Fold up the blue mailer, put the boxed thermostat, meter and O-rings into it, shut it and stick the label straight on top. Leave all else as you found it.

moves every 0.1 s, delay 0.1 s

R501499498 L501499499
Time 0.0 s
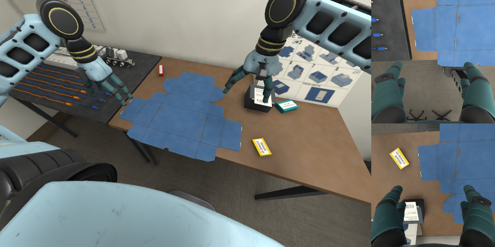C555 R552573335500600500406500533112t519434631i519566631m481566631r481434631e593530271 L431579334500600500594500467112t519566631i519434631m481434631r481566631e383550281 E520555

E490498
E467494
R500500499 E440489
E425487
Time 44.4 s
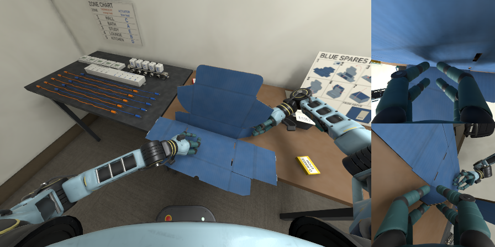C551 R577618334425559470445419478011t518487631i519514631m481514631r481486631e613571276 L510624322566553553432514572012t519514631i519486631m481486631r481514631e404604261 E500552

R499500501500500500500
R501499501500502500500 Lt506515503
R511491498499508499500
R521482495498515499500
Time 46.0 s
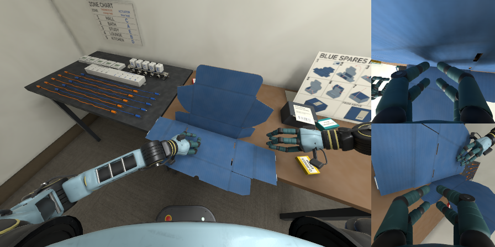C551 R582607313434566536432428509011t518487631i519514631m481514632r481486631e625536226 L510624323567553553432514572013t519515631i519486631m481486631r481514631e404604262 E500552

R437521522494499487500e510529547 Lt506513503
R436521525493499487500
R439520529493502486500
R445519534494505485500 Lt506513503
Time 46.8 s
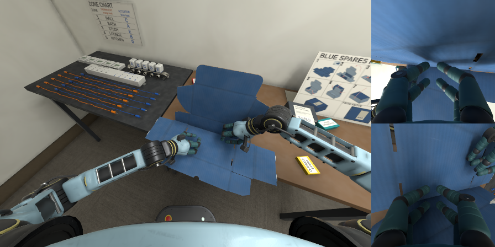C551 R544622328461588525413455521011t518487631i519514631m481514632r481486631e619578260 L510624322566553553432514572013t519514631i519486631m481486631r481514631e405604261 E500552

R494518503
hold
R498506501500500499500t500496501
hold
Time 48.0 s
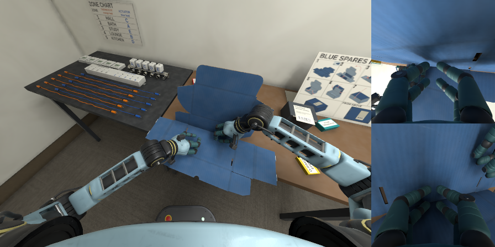C551 R540626330466591524411460522008t519490630i519514631m481514632r481486631e614584265 L510624322566553553432514572012t519514632i519486631m481486631r481514631e412613251 E500552

Rt501488504 Lt506512502e534515467
hold
Rt501487504
hold
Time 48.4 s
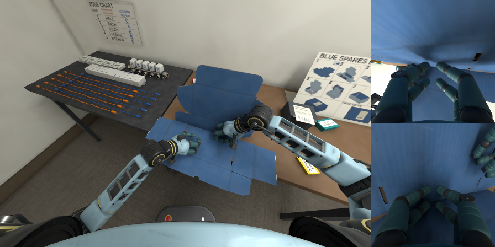C551 R540626330465591524411460522008t519489630i519514631m481514632r481486631e614584265 L510624323566553553432514572012t519514631i519486631m481486631r481514631e424618240 E500552

Rt500486504
hold
Rt500485504 L496509497497501501500
L492496484498503500500
Rt501484504 L486486471500507498500
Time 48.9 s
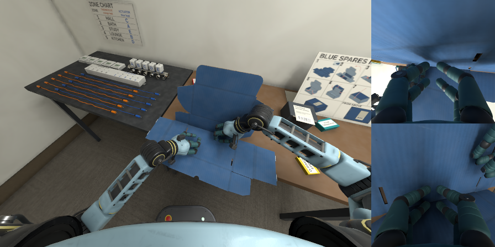C551 R540626330465591524411460522009t518489630i519514631m481514632r481486631e614584265 L510624322566553553432514572013t519514631i519486631m481486631r481514631e424619240 E500552

L484487461502512494500
Rt500483504 L485492458505517491500t500499500
L486500457506520489500t496491498
Rt500484503 L487504457506521488500t495490497
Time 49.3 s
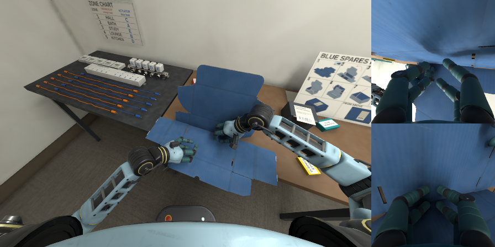C551 R540626330465591524411460523010t519487631i519514631m481514632r481486631e614583265 L506620310575548546442515580023t524525634i519486631m481486631r481514631e413614233 E500552

L486506458506521488500t496492498
L486506459506520488500
Rt500484504 L485507460506520489500
L485508461507519489500
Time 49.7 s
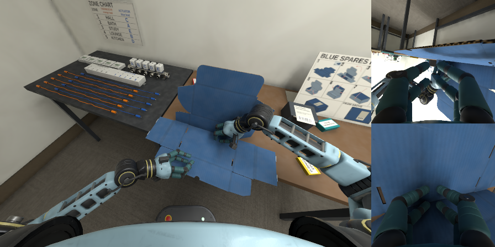C551 R540626330465591524411460523011t519486630i519514631m481514632r481486631e614584265 L502621294590534528466514593012t519514631i519486631m481486631r481514631e393601231 E500552

L486507462507519489500
L487506461507520488500
L488506460507520488500
Rt500484505 L489511461507520488500
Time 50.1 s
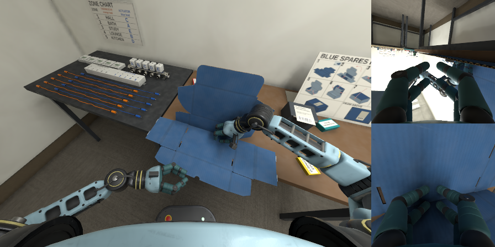C551 R540626330465591524411460523011t519486630i519514631m481514632r481486631e614584265 L497623280597521509489509599012t519514631i519486631m481486631r481514631e388593227 E500552

L491525465506518489500
L495540471505515491500
L501554483
L508557498
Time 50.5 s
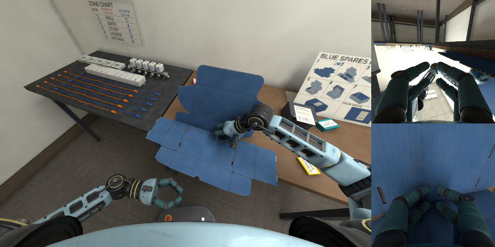C551 R540626330465591524411460523011t519486631i519514631m481514632r481486631e614584265 L494629268599510491509502600012t519514631i519486631m481486631r481514631e391597222 E500552

L517547519
L524531538500501501500
L528515551
L528500553
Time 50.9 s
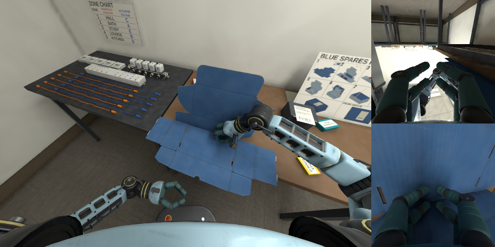C551 R540626330466591524411460523011t518486631i519514631m481514632r481486631e614584265 L498648272599506485515500599012t519514631i519486631m481486631r481514631e403608227 E500552

L521481542501500505500
L513465527502500510500e492495520
L503455511503499514500e474483513
L499450502503499517500e467477514
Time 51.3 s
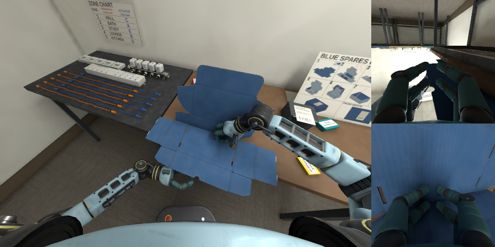C551 R540626330465591524411460523011t519487631i519514631m481514632r481486631e614584265 L506643287598511484516500599012t519514631i519486631m481486631r481514631e408612238 E500552

L500448504503499518500e470475523
Rt500482505 L504447511503500518500e481479533
L510450521503500517500e497486543
Rt501479506 L516455530503500515500
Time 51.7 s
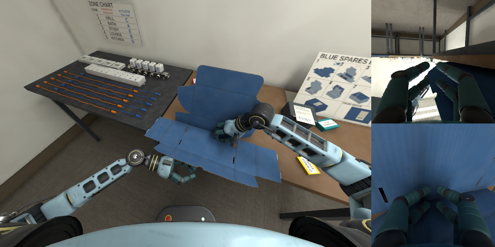C551 R540624330466591524411460523008t518490630i519514631m481514632r481486631e615583266 L506627289594531486515501599012t519514631i519486631m481486631r481513631e398604246 E500552

Rt501477506 L521464538503500514500r500503501
Rt502478505 L524473543503500514500r500504501
L528485544503501514500t500501500
L527493542503500513500t500502500r500501500
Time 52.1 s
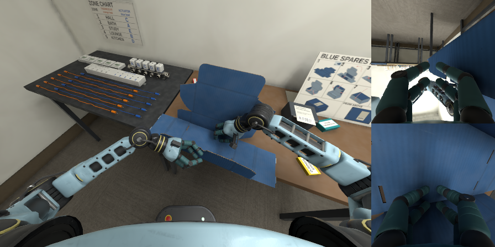C551 R540626330466591524411460523011t518486632i519514631m481514632r481486631e614583265 L512613300587547487515501599010t519512631i519486631m481486631r481514631e404602263 E500552

L520499529502500509500
L511500515502500505500r500499500
L504501505501500502500t500503501
Lt500504501
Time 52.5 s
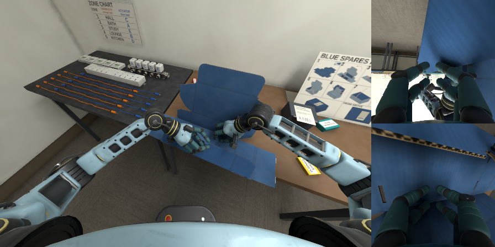C551 R540626330465591524411460523011t518486632i519514631m481514632r481486631e614583265 L518612311581558488515500599010t519512630i519486631m481486631r481514631e414600275 E500552

Rt502480503
L498500496500500499500t500505502
L488498482499500495500
L478500466498500490500t500505502
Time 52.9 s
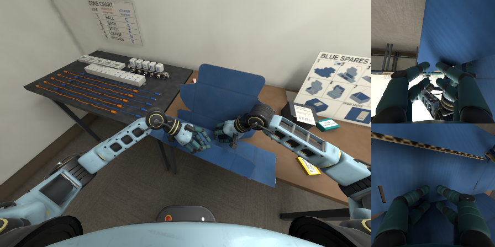C551 R540626330465591524411460523011t519486631i519514631m481514632r481486631e614583265 L519612311580558488515500599011t519512630i519486631m481486631r481514631e414600276 E500552

L471511454498500486500
L472518454498500485500
L482516468498501490500
Lt500499500
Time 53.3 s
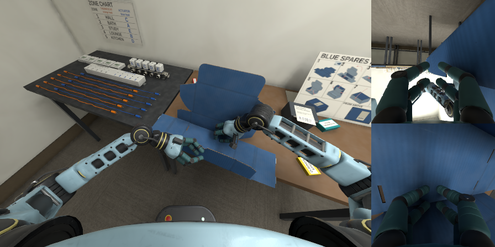C551 R540626330465591524411460523012t519486631i519514631m481514632r481486631e614583264 L511614298588546488514500599015t518517632i519486631m481486631r481514631e402602260 E500552

Rt501481504
Lt500498499
hold
Lt500499499
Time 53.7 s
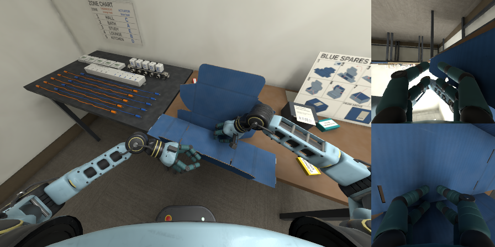C551 R540626330465591524411460523012t519486631i519514631m481514632r481486631e614584265 L508616294590542487515500599013t518515632i519486631m481486631r481514631e399602256 E500552

hold
L501500499t500499500
L502501499
hold
hold
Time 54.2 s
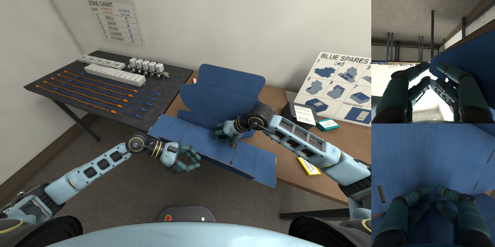C551 R540626330465591524411460523012t519486631i519514631m481514632r481486631e614584265 L509616294590542486515500599012t518513631i519486631m481486631r481514631e399602256 E500552

hold
L481503496500502498500t500509500i500492500m500492501r500508500
L461507492500504498500t500524499i500480499m500480500r500520500
L447509491500505499500t500537497i500470499m500470500r500531500
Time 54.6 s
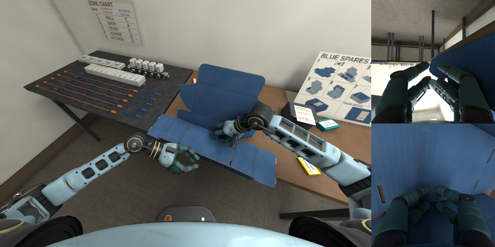C551 R540626330465591524411460523012t519486631i519514631m481514632r481486631e614584265 L505617293590542485516500599021t518519631i519482632m481482631r481517631e398601254 E500552

Rt501481505 L444509493501506503500t500538498i500464499m500464499r500541498
L449507498503507509500t500528500i500468500m500468500r500539497
L456504502504508514500t500514501i500476499m500476499r500525498
Rt501482504 L463501505505508517500t500507501m500486499r500511499
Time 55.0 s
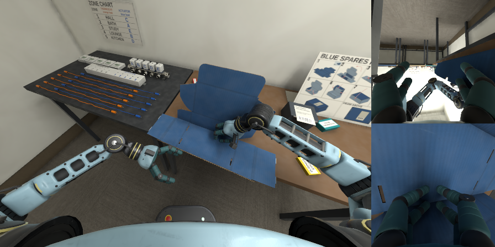C551 R540626330465591524411460523012t519486631i519514631m481514632r481486631e615583265 L489620291587545481521499598096t518559630i519447632m481448632r481556631e387592247 E500552

L466500507506507519500r500505500
L468500508507507519500i500498500r500501501
L469500508507506519500r500499501
L470500508506506519500
